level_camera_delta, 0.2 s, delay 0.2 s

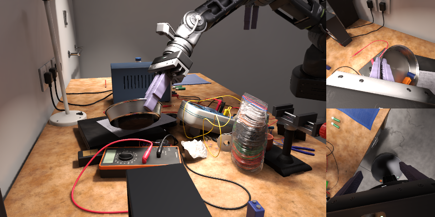R 417 39 1303, 0 100 0, 54 0 84, 110. L -37 195 588, -44 66 -60, -60 28 75, 6. Camera 335, 0 33 95, 100 0 0

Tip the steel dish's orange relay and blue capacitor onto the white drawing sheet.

R500500500500500500500 L495493517478500494494
